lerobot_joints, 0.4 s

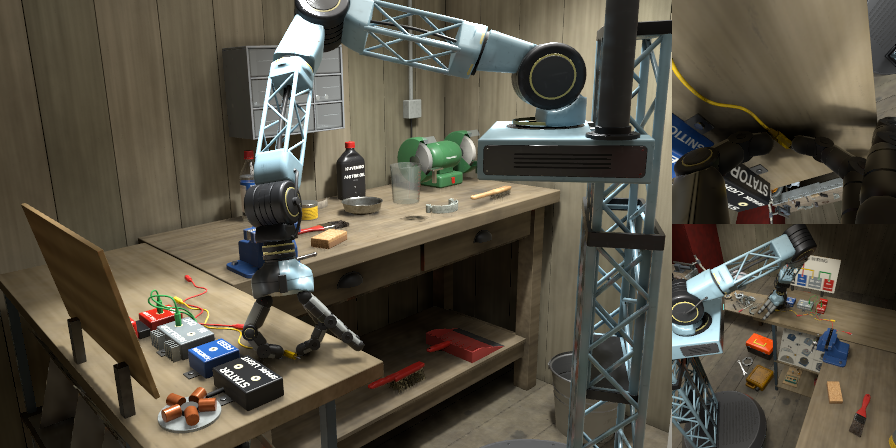R joints -11 70 42 105 120 -27 59, 471 485 6, -16 21 -96, -88 -47 4, 21, tips 0 -25 158, 30 121 160, 0 20 160, -30 120 161. Torso joints 714. Base. Camera 33 1384 510, 34 -91 -25, -94 -34 -4
{"j1.pos": -10.8, "j2.pos": 69.6, "j3.pos": 41.8, "j4.pos": 104.8, "j5.pos": 119.8, "j6.pos": -27.1, "j7.pos": 59.1, "grip.pos": 14, "thumb_x.pos": 0.0, "thumb_y.pos": -25.0, "thumb_z.pos": 157.7, "index_x.pos": 30.3, "index_y.pos": 120.9, "index_z.pos": 160.3, "middle_x.pos": 0.0, "middle_y.pos": 19.7, "middle_z.pos": 159.7, "ring_x.pos": -30.3, "ring_y.pos": 120.4, "ring_z.pos": 160.8, "t1.pos": 714.5, "forward.pos": 0.0, "left.pos": 0.0, "turn_left.pos": 0.0}

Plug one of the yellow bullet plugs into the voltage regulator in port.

{"j1.pos": -6.7, "j2.pos": 74.4, "j3.pos": 48.1, "j4.pos": 101.5, "j5.pos": 120.0, "j6.pos": -38.2, "j7.pos": 36.5, "grip.pos": 15, "thumb_x.pos": 0.0, "thumb_y.pos": -23.3, "thumb_z.pos": 158.1, "index_x.pos": 30.3, "index_y.pos": 124.9, "index_z.pos": 157.3, "middle_x.pos": 0.0, "middle_y.pos": 22.9, "middle_z.pos": 160.7, "ring_x.pos": -30.3, "ring_y.pos": 125.8, "ring_z.pos": 156.1, "t1.pos": 715.6, "forward.pos": 0.0, "left.pos": 0.0, "turn_left.pos": 0.0}
